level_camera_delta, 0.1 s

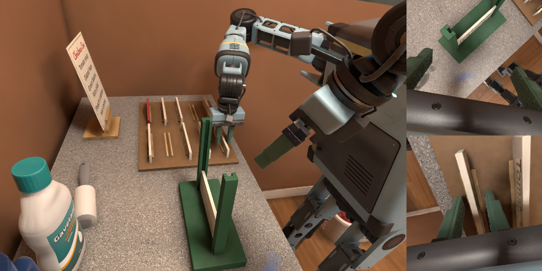R 107 508 736, 1 100 0, -98 1 -20, 30. L 145 225 328, -34 88 32, 68 -1 73, 110. Base. Camera 550, 4 56 83, 100 -7 0

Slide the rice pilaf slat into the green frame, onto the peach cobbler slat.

R500500500500500500470 L500500500500500500500
